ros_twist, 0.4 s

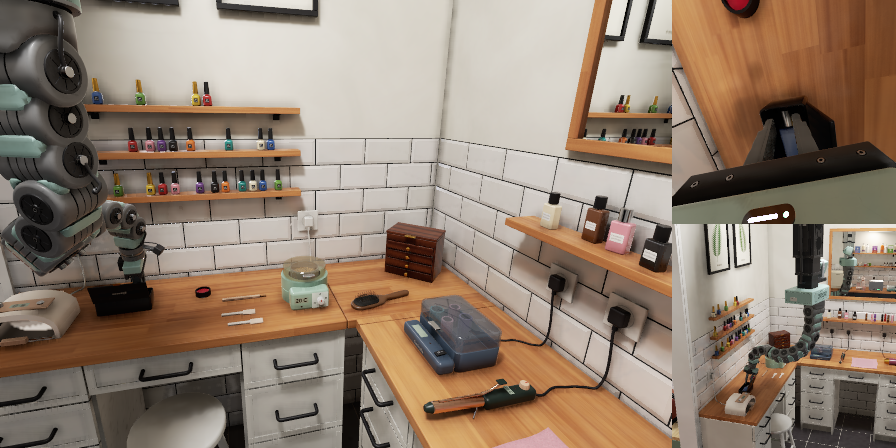R -38 508 57, -7 24 -97, 26 -93 -25, 27. Base. Camera 560 -605 647, 3 95 -30, 100 -3 2

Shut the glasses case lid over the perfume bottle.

twist: {linear: {x: -0.034, y: -0.034, z: 0.146}, angular: {x: 0.41, y: 0.11, z: 0.00}}
gripper: {position: 0.034}
cmd_vel: {linear: {x: 0.000, y: 0.000}, angular: {z: 0.000}}
